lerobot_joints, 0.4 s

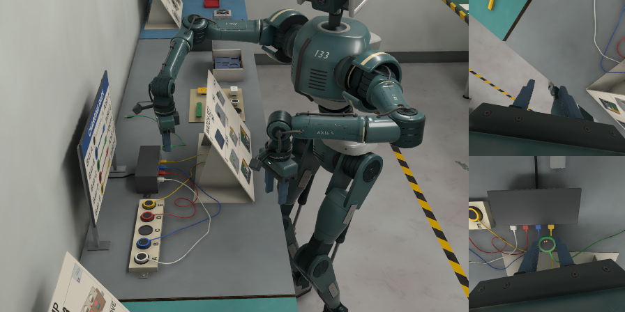R joints 98 29 -112 77 101 -73 63, 548 -171 965, 1 1 -100, -31 -95 -1, 32. L joints 105 60 -103 101 96 -88 39, 460 313 1045, 1 0 -100, -1 -100 0, 48. Torso joints 449. Base. Camera 1178 1250 1951, -44 -70 -56, -85 53 0
{"right_j1.pos": 97.5, "right_j2.pos": 29.3, "right_j3.pos": -111.9, "right_j4.pos": 77.3, "right_j5.pos": 100.8, "right_j6.pos": -73.2, "right_j7.pos": 63.2, "right_grip.pos": 29, "left_j1.pos": 104.5, "left_j2.pos": 60.5, "left_j3.pos": -103.5, "left_j4.pos": 101.2, "left_j5.pos": 96.4, "left_j6.pos": -87.7, "left_j7.pos": 39.0, "left_grip.pos": 44, "t1.pos": 448.7, "forward.pos": 0.0, "left.pos": 0.0, "turn_left.pos": 0.0}

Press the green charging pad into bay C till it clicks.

{"right_j1.pos": 97.5, "right_j2.pos": 29.1, "right_j3.pos": -111.9, "right_j4.pos": 77.1, "right_j5.pos": 100.8, "right_j6.pos": -73.3, "right_j7.pos": 63.2, "right_grip.pos": 0, "left_j1.pos": 104.5, "left_j2.pos": 60.6, "left_j3.pos": -103.5, "left_j4.pos": 101.0, "left_j5.pos": 96.4, "left_j6.pos": -87.6, "left_j7.pos": 38.8, "left_grip.pos": 44, "t1.pos": 448.7, "forward.pos": 6.6, "left.pos": 11.9, "turn_left.pos": 0.0}
